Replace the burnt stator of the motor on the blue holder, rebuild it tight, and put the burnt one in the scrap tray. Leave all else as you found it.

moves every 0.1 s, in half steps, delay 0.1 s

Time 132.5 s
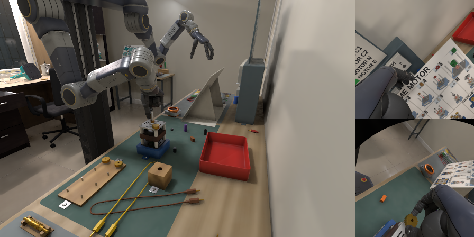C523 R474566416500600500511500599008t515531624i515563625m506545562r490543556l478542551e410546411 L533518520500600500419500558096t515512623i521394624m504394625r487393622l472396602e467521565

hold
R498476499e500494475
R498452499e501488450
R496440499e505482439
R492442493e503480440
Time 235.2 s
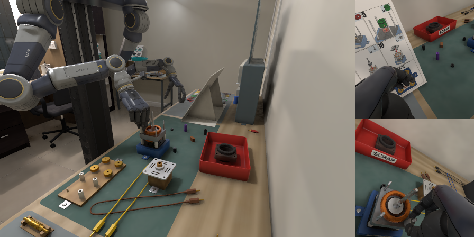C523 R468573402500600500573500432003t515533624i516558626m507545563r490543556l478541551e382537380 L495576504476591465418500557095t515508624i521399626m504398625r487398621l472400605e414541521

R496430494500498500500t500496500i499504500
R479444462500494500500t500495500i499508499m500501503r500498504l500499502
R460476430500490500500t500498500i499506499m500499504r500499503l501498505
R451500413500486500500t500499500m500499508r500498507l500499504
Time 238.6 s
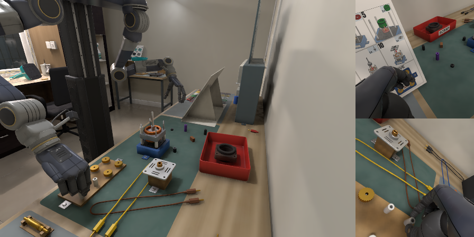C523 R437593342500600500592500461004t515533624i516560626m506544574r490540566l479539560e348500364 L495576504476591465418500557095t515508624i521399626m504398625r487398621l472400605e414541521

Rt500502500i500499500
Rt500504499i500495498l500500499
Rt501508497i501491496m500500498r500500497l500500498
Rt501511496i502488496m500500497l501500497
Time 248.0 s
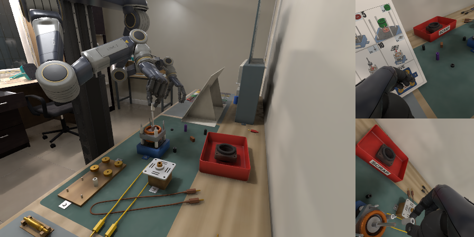C523 R482550405481594471584500446001t515535624i516556625m507545563r490542556l478542551e419527380 L495576504476591465418500557095t515508624i521399626m504398625r487398621l472400605e414541521

R519542519
R503532505501500498500
hold
hold
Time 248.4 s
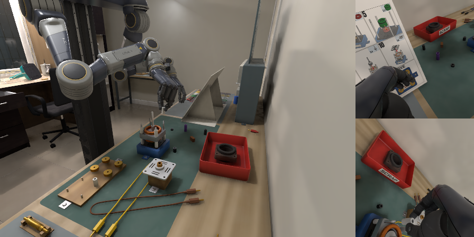C523 R489557411480594471583500444001t515535624i516556625m507545563r490542556l478542551e425528385 L495576505476590465418500557095t515508624i521399626m504398625r487398621l472400605e414541521

hold
hold
hold
R496500499
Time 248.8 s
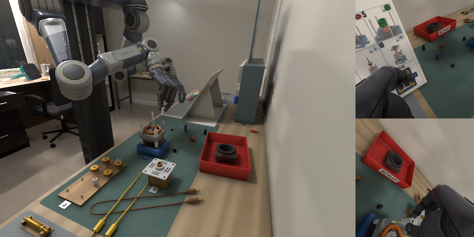C523 R489557411481594472583500444001t515535624i516556625m507545563r490542556l478542551e424528385 L495576505476590465418500557095t515508624i521399626m504398625r487398621l472400605e414541521

R494500498
hold
hold
hold
R501522498
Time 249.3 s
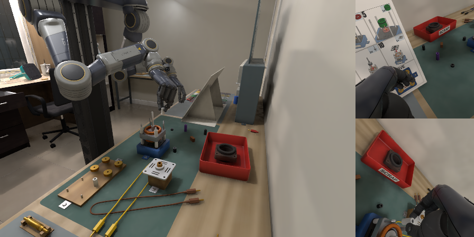C523 R488557411481594472583500444001t515535624i516556625m507545563r490542556l478542551e424528385 L495576505476590465418500557095t515508624i521399626m504398625r487398621l472400605e414541521

R501540496
R501536498
R498526499
R498530499
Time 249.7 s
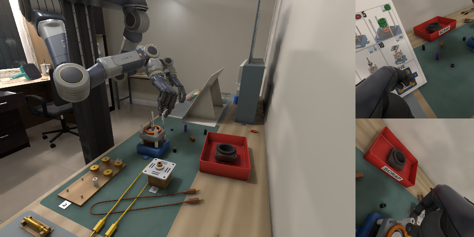C523 R489563410481594472583500444001t515535624i516556625m507545563r490542556l478542551e422530385 L495576505476590465418500557095t515508624i521399626m504398625r487398621l472400605e414541521

R498538499
R498538499e491506501
R498532499
R498520499
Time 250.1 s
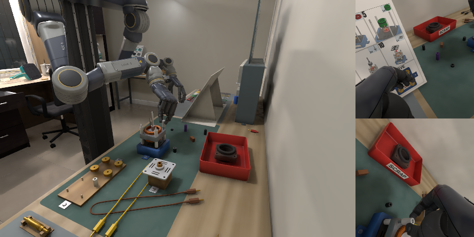C523 R489571410481594472583500444001t515534624i516556625m507545563r490542556l478542551e419532386 L495576505476590465418500557095t515508624i521399626m504398625r487398621l472400605e414541521

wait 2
Rt501509497i501493497r499501500
Rt500503499i500498499r500501500
Rt500499500i500501500r500499500
R498494499t501498500i500502500r500499500
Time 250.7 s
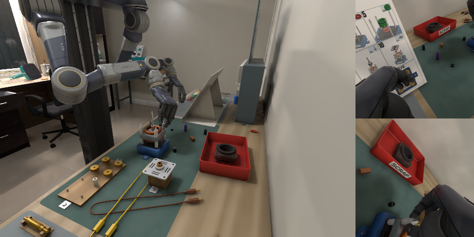C523 R489573410481594472583500444002t515533624i516556625m507545563r490543556l478542551e419532386 L495576505476590465418500557095t515508624i521399626m504398625r487398621l472400605e414541521

R498466499t501497500i500503500
R497432501t500496500i499504500
R497412501t500495500i499507500m500500502r500500503l500498504
R493412496t499498500m500499507r500499503l500499503e528470484
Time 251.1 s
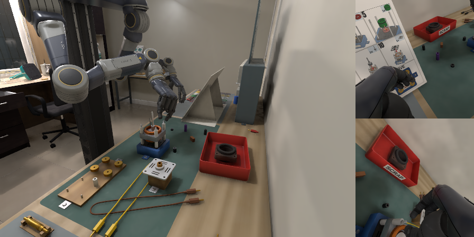C523 R489564410481594472583500444008t515529624i516560625m507545563r490542556l478542551e420531386 L495576504476591465418500557095t515508624i521399626m504398625r487398621l472400605e414541521

R470442469500496500500m500500505r500499507l501498505
R446478440500490500500m500500503l501500503
R432498425499490502500m499500502l500500503
R430506423500490500500r500500502l500500502e392508457
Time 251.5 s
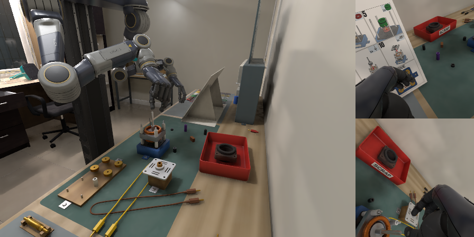C523 R482554401483594471585500448012t515528624i515565625m507544569r490541563l479540556e416528379 L495576505476590465418500557095t515508624i521399626m504398625r487398621l472400605e414541521

R434518426500490500500m500500502r500500502e383502464
R437530429500490500500m500500502l500500501e377500477
R440538432500490500500m500500502l500500501e377492485
R440542432500490500500m500500502r500500501e380480488
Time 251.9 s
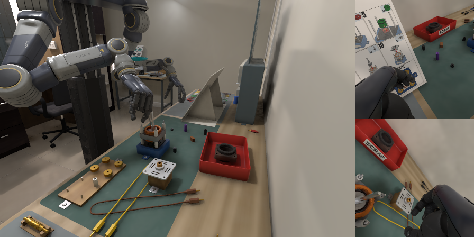C523 R468559385485594469589500455012t515528624i515565625m506544571r490541565l478540558e391530372 L495576504476590465418500557095t515508624i521399626m504398625r487398621l472400605e414541521

R440546432499490502500m500500502e384470490
R440548432499490502500m500500502e392460495
R439548434500490500500l501499501e399454499
R439548436500490500500
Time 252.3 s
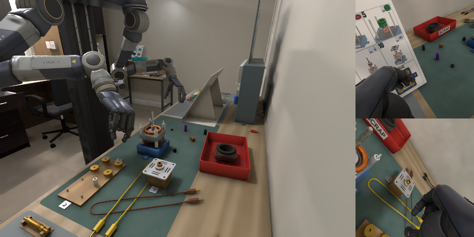C523 R455569370487594468593500462011t515528624i515565625m506544574r490541566l478540559e366524369 L495576504476590465418500557095t515508624i521399626m504398625r487398621l472400605e414541521

R441550437500488500500
R446552439501488498500
R460558455501492498500
R476564476
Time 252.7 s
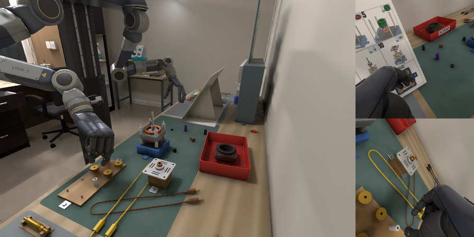C523 R443581356490594467595500470011t515528624i515565625m506544574r490540566l479539560e349514371 L495576504476591465418500557095t515508624i521399626m504398625r487398621l472400605e414541521

R490558491
R498546499
R499524502
hold
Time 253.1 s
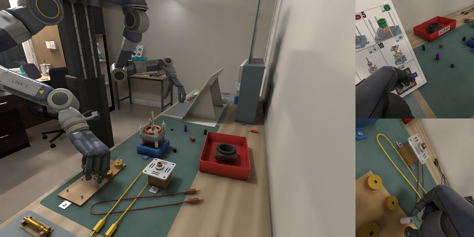C523 R442593354490594467596500471011t515528624i515565625m506544574r490540566l479539560e348517374 L495576504476591465418500557095t515508624i521399626m504398625r487398621l472400605e414541521

hold
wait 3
R501498503
hold
hold
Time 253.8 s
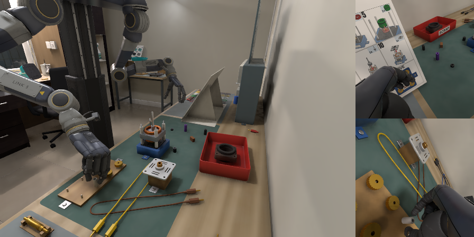C523 R442593354490594467596500471011t515528624i515565625m506544574r490540566l479539560e348517375 L495576504476591465418500557095t515508624i521399626m504398625r487398621l472400605e414541521

R500500500
hold
Rt500505500i500497500
Ri500496500
Rt500505500i500496500
Rt500505500i500496500
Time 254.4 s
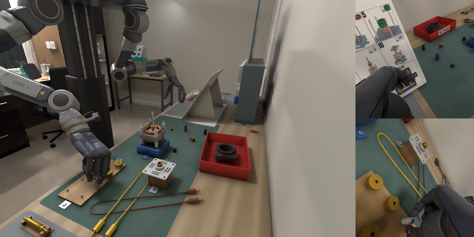C523 R442593354490594467596500471006t515532624i515562625m506544574r490540566l479539560e348517375 L495576504476591465418500557095t515508624i521399626m504398625r487398621l472400605e414541521

Rt500505500i500496500
Rt500505500i500496500
Rt500501499i500499499
Rt501505498i501495498m500500499r500500499l500500499
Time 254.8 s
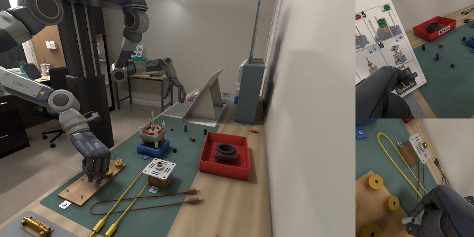C523 R442593354490594467596500471001t515536625i516560626m506544574r490540566l479539560e348517375 L495576504476591465418500557095t515508624i521399626m504398625r487398621l472400605e414541521

Rt501510497i501491497m500500497r500500497l500500497
Rt502512496i502489497l501500497
R499494502m500500497r500500497
R499466504t501511496m500500497r500500497l501501497
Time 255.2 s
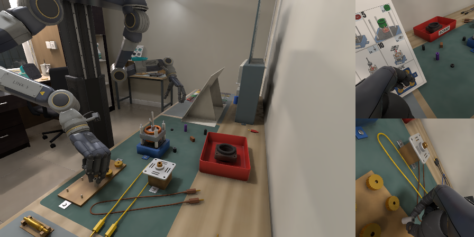C523 R442593354490594467596500471000t515537624i516559625m506544571r490540563l479539557e348517375 L495576504476591465418500557095t515508624i521399626m504398625r487398621l472400605e414541521

R502436507t501510497m500500497
R511422525500496500500m500500497r500500497l500500498e503464472
R523422547500492500500i501489496m500500497r500500497l500500498
R533430565500490500500
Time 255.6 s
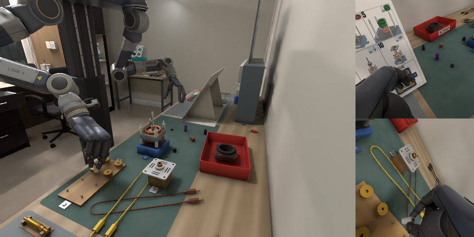C523 R444577359491594467596499474000t515537624i516559625m507544567r490540560l479539554e348511370 L494576504476591465418500557095t515508624i521399626m504398625r487398621l472400605e414541521

R541438576500490500500m500500497r500501497l500501498
R541444581499490502500
R541446581499488502500
R541446581500486500500m500501498r499501499l500501499
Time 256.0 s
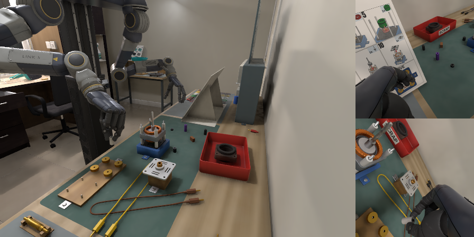C523 R452566374493594466598500480000t515537624i516558625m507544565r491541557l479540552e355514367 L495576504476591465418500557095t515508624i521399626m504398625r487398621l472400605e414541521

R539446580500486500500e581520482
R541450582500488500500e596526489
R542454585500492500500r500502499l500501500e609532500
R544464590500492500500e616532510
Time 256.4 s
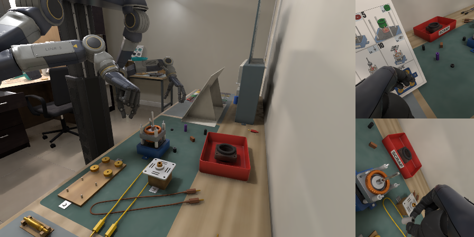C523 R461555391497594466599500490000t515537624i516558625m507545563r490542556l478541551e373519364 L495576504476591465418500557095t515508624i521399626m504398625r487398621l472400605e414541521

R546474591500488500500e618526519
R546488593500488500500e613522528
R543502588500488500500
R529526560
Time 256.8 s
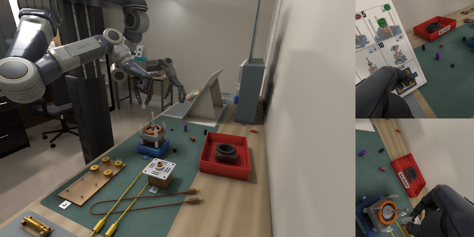C523 R471550411499594466600500498000t515537624i516558625m507545563r490543556l478542551e398525368 L495576504476591465418500557095t515508624i521399626m504398625r487398621l472400605e414541521

R512544529
R501534509
hold
hold
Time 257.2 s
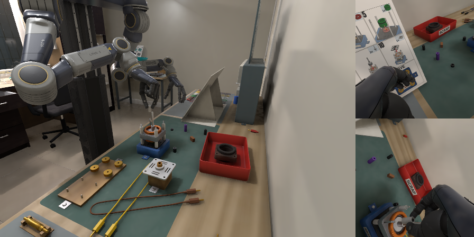C523 R474557417500594465600500500000t515537624i516558625m507545563r490543556l478542551e404528373 L495576505476591465418500557095t515508624i521399626m504398625r487398621l472400605e414541521

hold
R497520501
R496538501
R496536501
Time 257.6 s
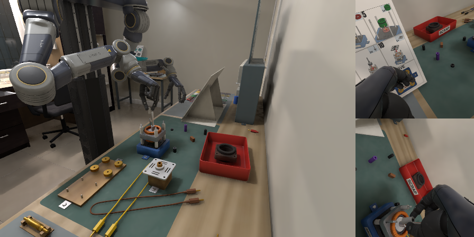C523 R474561417500594466600500500000t515537624i516558625m507545563r490543556l478542551e402529373 L495576505476590465418500557095t515508624i521399626m504398625r487398621l472400605e414541521

R498524499
R498530499
R499538502e490500497
R499538502
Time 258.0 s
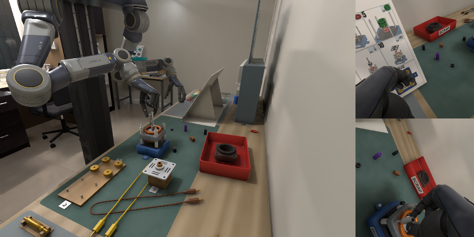C523 R474567417500594466600500500000t515537624i516558625m507545563r490543556l478542551e400530373 L495576504476591465418500557095t515508624i521399626m504398625r487398621l472400605e414541521

R497532501
R497520501
Rt502512496i501491497
hold
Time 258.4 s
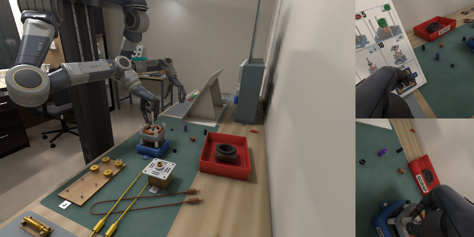C523 R474573417500594466600500500000t515536624i516558625m507545563r490543556l478542551e398530373 L495576504476591465418500557095t515508624i521399626m504398625r487398621l472400605e414541521

hold
R497498501500498500500t501506498i501495498
Rt500499500i500499500
Rt500498500i500501500
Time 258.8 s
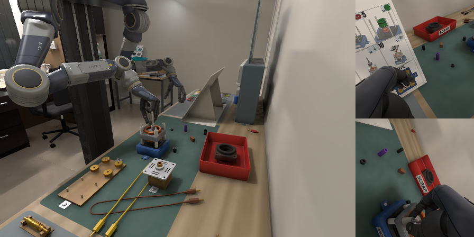C523 R474573417500594466600500501001t515536624i516559625m507545563r490543556l478542551e398530373 L495576504476591465418500557095t515508624i521399626m504398625r487398621l472400605e414541521

R499496502500502500500t500497500i500502500
R500484500t500497500i500504500
R498472499t500492500i499508500m500500502r500499502l500499501
R498460499t500484500i499516500m500498506r500498505l501498505
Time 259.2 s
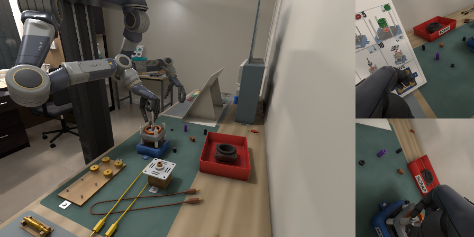C523 R474571417500594466600500500006t514532624i516562625m507545563r490543556l478542551e399530373 L495576504476591465418500557095t515508624i521399626m504398625r487398621l472400605e414541521

R497456501t500478500i499522500m500499504r500499504l500499503
R497454501t501475500i500526500m500499507r500498506l501499505
R497452501t500475500i500525500m500500506r500499505l500499504
R497452501t500483500i500515500r500499504
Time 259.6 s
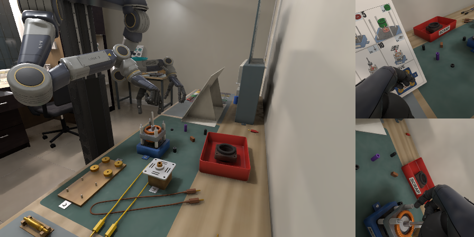C523 R474562417500594466600500500046t515506625i515590626m507543570r490541562l478540556e401529373 L495576504476591465418500557095t515508624i521399626m504398625r487398621l472400605e414541521

R499456497t500492499r500500502e517488493
R505472477505504497500m499500501l501500501e492488485
R510488455512508495500r500500501
R511496440516510497500m500500501
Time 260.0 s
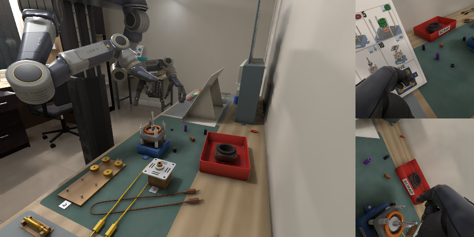C523 R475554413500595469600499498063t515494624i515600625m506544574r490540565l479539559e403527371 L495576505476590465418500557095t515508624i521399626m504398625r487398621l472400605e414541521

R511496440516510497500
R512496443516510495500
R512496445516510495500
R511500447516510497500
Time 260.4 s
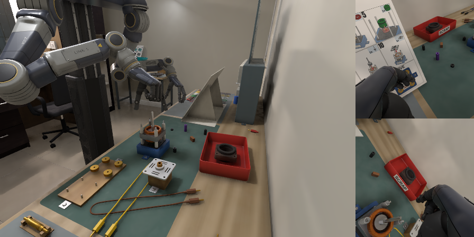C523 R478554401501598481599497490063t515494624i515600625m506544574r490540566l479539559e392526369 L495576504476591465418500557095t515508624i521399626m504398625r487398621l472400605e414541521

R512506449516510497500
R513512447516510497500
R512516445514510496500e475498498
R511522447512508495500
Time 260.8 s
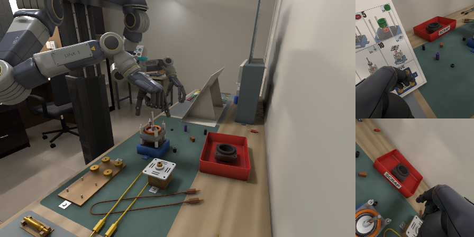C523 R481556390502600492598497482063t515494624i515600625m506544574r490540566l479539559e386527369 L495576504476591465418500557095t515508624i521399626m504398625r487398621l472400605e414541521

R511524447511508497500
R510526451514510496500
R508526454516510497500
R507528458516510497500
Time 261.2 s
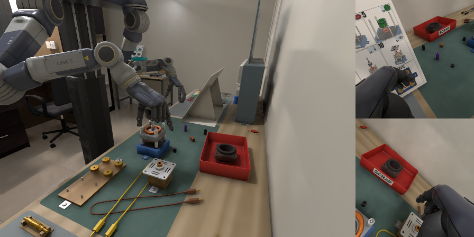C523 R484561379504600503597497475063t515494624i515600625m506544574r490540566l479539559e382527369 L495576504476591465418500557095t515508624i521399626m504398625r487398621l472400605e414541521

R507528458516510495500
R510530455516512495500
R511532453514512496500
R510532457514510496500
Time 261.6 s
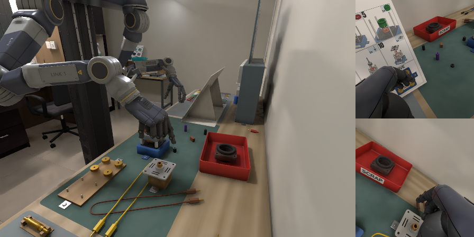C523 R487568369507599515594498467063t515494624i515600625m506544574r490540566l479539559e380528370 L495576504476591465418500557095t515508624i521399626m504398625r487398621l472400605e414541521

R506528462512508495500e503496497
R505522470509506497500
R503514478507506498500
R501506490
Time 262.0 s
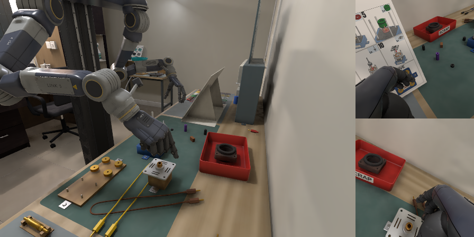C523 R489574362510597523592500462063t515494624i515600625m506544574r490540566l479539559e381528370 L495576504476591465418500557095t515508624i521399626m504398625r487398621l472400605e414541521

hold
R499500502
hold
R497502501
R497520501
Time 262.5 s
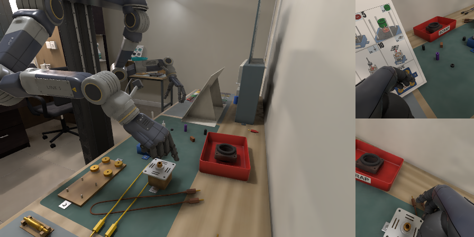C523 R489575361510597524592500461063t515494624i515600625m506544574r490540566l479539559e382528370 L495576504476591465418500557095t515508624i521399626m504398625r487398621l472400605e414541521

R497538501
R499544502500498500500
R497540501
R497532501
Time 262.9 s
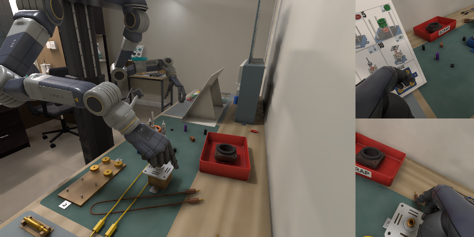C523 R489583361510597524592500462063t515494624i515600625m506544574r490540566l479539559e382530372 L495576504476591465418500557095t515508624i521399626m504398625r487398621l472400605e414541521

R497526501
R500514500
hold
R499498502
